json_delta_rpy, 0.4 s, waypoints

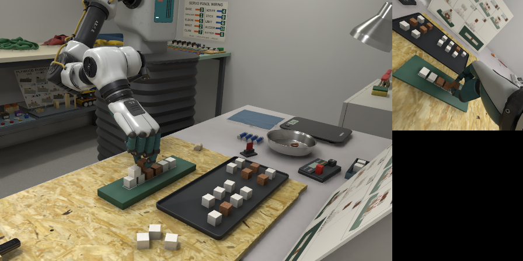R 524 -412 78, 0 0 -100, 99 14 0, 6, tips 15 32 124, 15 62 125, 6 45 63, -10 42 56, -22 41 51. Base. Camera 1059 -803 399, -65 67 -35, 70 71 6

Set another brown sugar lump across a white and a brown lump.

{"arm": {"position": {"x": -0.8, "y": 0.5, "z": -11.3}, "rotation": {"roll": -0.1, "pitch": -0.1, "yaw": 0.2}, "grip": 0.00, "thumb": {"thumb_x": 1.0, "thumb_y": 10.5, "thumb_z": -2.9}, "index": {"index_x": 1.8, "index_y": -9.2, "index_z": -2.8}, "middle": {"middle_x": -0.1, "middle_y": -0.5, "middle_z": 0.6}, "ring": {"ring_x": -0.1, "ring_y": -0.2, "ring_z": 0.5}, "little": {"little_x": 0.4, "little_y": 0.0, "little_z": -0.1}}, "base": {"forward": 0.0, "left": -0.1, "turn_left": 0.0}}
